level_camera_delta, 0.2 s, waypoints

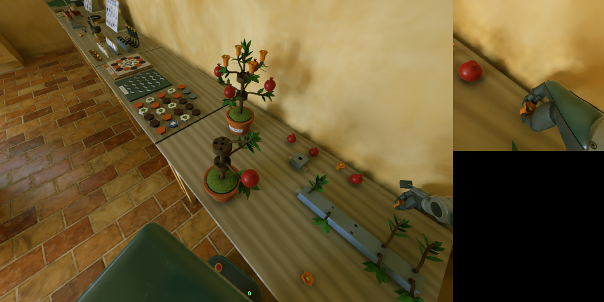R 675 639 223, 0 100 0, 74 0 67, 10, tips 15 33 124, 24 58 125, 6 59 125, -10 43 56, -22 42 51. Base. Camera 1513, 0 79 61, 100 0 0

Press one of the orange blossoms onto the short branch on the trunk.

R476481515500475500490t501510497i499494498m500495498r500501500l501499500 B500500500
